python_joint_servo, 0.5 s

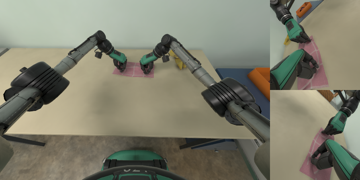R joints 66 15 -44 53 73 -79 -62, 614 -70 801, -1 -5 -100, 11 99 -5, 0, tips 14 37 124, 17 50 125, 6 45 63, -10 43 56, -22 42 51. L joints 76 13 -56 36 87 -79 -77, 633 93 801, 0 5 -100, 1 100 5, 0, tips 7 -46 121, 19 -49 123, 6 -45 63, -10 -43 56, -22 -42 51. Torso joints 215. Base. Head 0 45. Camera 148 0 1254, 58 0 -81, 0 -100 0
right.servo_j([1.158, 0.255, -0.773, 0.929, 1.279, -1.377, -1.087])
right.gripper.move(0.000)
right.move_thumb(0.014, 0.037, 0.124)
right.move_index(0.017, 0.050, 0.125)
right.move_middle(0.006, 0.045, 0.063)
right.move_ring(-0.010, 0.043, 0.056)
right.move_little(-0.022, 0.042, 0.051)
left.servo_j([1.334, 0.218, -0.979, 0.623, 1.527, -1.373, -1.350])
left.gripper.move(0.000)
left.move_thumb(0.007, -0.046, 0.121)
left.move_index(0.019, -0.049, 0.123)
left.move_middle(0.006, -0.045, 0.063)
left.move_ring(-0.010, -0.043, 0.056)
left.move_little(-0.022, -0.042, 0.051)
torso.move(0.215)
base.move(0.000, 0.000, 0.000)
head.move(0.001, 0.786)

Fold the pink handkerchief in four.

right.servo_j([1.146, 0.270, -0.759, 0.941, 1.292, -1.378, -1.098])
right.gripper.move(0.024)
right.move_thumb(0.015, 0.020, 0.125)
right.move_index(0.015, 0.074, 0.126)
right.move_middle(0.006, 0.044, 0.072)
right.move_ring(-0.010, 0.041, 0.062)
right.move_little(-0.021, 0.039, 0.059)
left.servo_j([1.329, 0.229, -0.970, 0.626, 1.533, -1.377, -1.360])
left.gripper.move(0.024)
left.move_thumb(0.015, -0.020, 0.124)
left.move_index(0.015, -0.074, 0.125)
left.move_middle(0.006, -0.043, 0.074)
left.move_ring(-0.010, -0.041, 0.065)
left.move_little(-0.021, -0.039, 0.059)
